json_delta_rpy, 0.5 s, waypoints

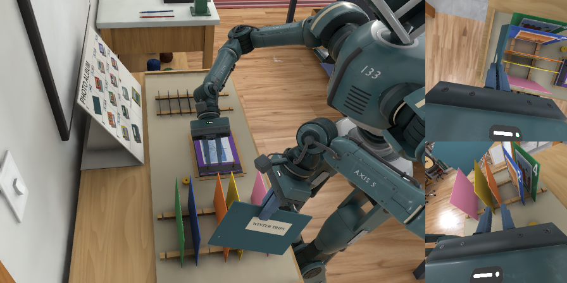R 481 15 120, 9 90 -44, 98 -16 -12, 20. L 447 283 235, 39 9 -92, -9 -99 -14, 3. Base. Camera 698 691 884, -21 -69 -70, -97 25 5

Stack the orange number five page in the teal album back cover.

{"right": {"position": {"x": 9.2, "y": 65.2, "z": -24.9}, "rotation": {"roll": -0.7, "pitch": -7.7, "yaw": 4.0}}, "left": {"position": {"x": 0.0, "y": 0.0, "z": 0.2}, "grip": 0.00}}
